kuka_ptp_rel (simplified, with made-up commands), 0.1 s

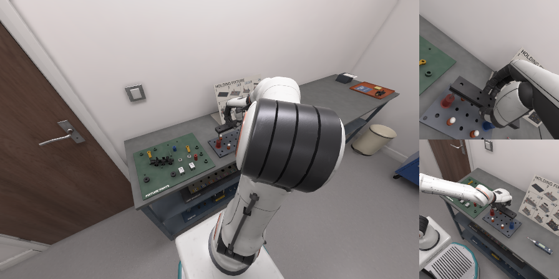R joints 47 -2 113 29 53 -88, 504 -291 169, 9 -2 -100, 100 2 9, 34, tips 21 39 176, 33 95 178, 9 94 177, -14 61 79, -32 59 72. Torso joints 438. Base. Head -28 45. Camera 13 117 658, 63 -34 -70, -47 -88 0

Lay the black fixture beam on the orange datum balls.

PTP_REL {A1 0.11, A2 0.58, A3 0.20, A4 0.76, A5 -0.24, A6 -0.49}
GRIP(18.8)
